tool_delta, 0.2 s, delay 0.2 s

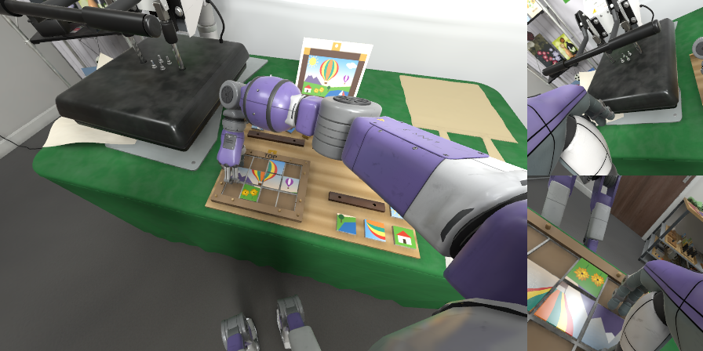R -82 488 334, 0 100 1, -26 1 -96, 50, tips 15 13 125, 24 78 125, 6 79 125, -10 44 55. L -303 112 120, 0 100 0, 28 0 -96, 96, tips 15 12 123, 21 -106 124, 4 -106 125, -13 -107 122. Base. Head -16 57. Camera 519, 0 84 55, 100 0 0

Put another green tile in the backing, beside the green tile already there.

R506501487500500500512t500495500i500507500m500506500r500498506 L500500500 B500500500
